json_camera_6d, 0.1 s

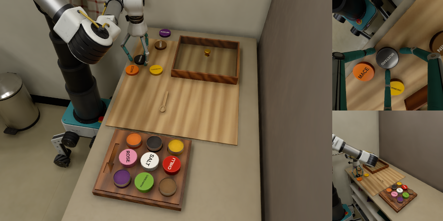R -118 -240 1294, 1 63 78, 100 -4 3, 70, tips 0 -41 199, 35 20 200, -36 21 200. Base. Camera 870, -1 -63 -78
{"arm": {"position": [-0.118, -0.240, 1.294], "rotation": [-0.051, -0.774, 0.631, 0.999, -0.044, 0.026], "gripper": 0.070, "thumb": [0.000, -0.041, 0.199], "index": [0.035, 0.020, 0.200], "middle": [-0.036, 0.021, 0.200]}, "base": [0.000, 0.000, 0.000]}

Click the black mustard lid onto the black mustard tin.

{"arm": {"position": [-0.118, -0.239, 1.294], "rotation": [-0.051, -0.774, 0.631, 0.999, -0.044, 0.026], "gripper": 0.063, "thumb": [0.000, -0.036, 0.199], "index": [0.030, 0.018, 0.200], "middle": [-0.031, 0.017, 0.200]}, "base": [0.000, 0.000, 0.000]}
